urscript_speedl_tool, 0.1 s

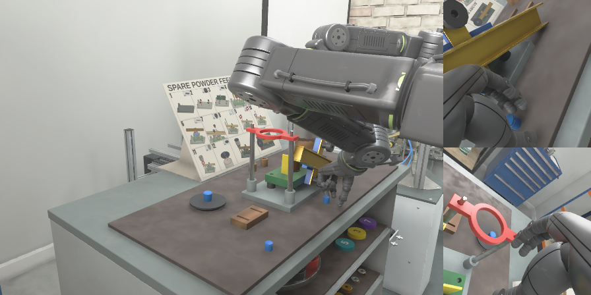R 161 171 897, -15 99 4, -87 -12 -48, 50, tips 12 9 105, 20 72 105, 5 70 105, -9 34 55, -18 33 50. L 272 371 816, -4 100 7, 29 8 -95, 27, tips 12 -21 105, 20 -58 105, 5 -62 105, -8 -34 55, -18 -33 50. Base. Camera 397, 0 29 96, 100 0 0

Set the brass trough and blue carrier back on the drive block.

speedl(in_tool([0.074, -0.150, -0.019, -0.43, -0.38, -0.25]), a=5) # right
rq_move(112) # right
set_thumb([0.000, 0.000, 0.000]) # right
set_index([0.000, 0.000, 0.000]) # right
set_middle([0.000, 0.000, 0.000]) # right
set_ring([0.000, 0.000, 0.000]) # right
set_little([0.000, 0.000, 0.000]) # right
speedl(in_tool([0.000, 0.005, 0.001, 0.00, 0.00, 0.00]), a=5) # left
rq_move(170) # left
set_thumb([0.000, 0.000, 0.000]) # left
set_index([0.000, 0.000, 0.000]) # left
set_middle([0.005, 0.012, -0.002]) # left
set_ring([0.000, 0.000, 0.000]) # left
set_little([0.000, 0.000, 0.000]) # left
set_base([0.000, 0.000, 0.00])
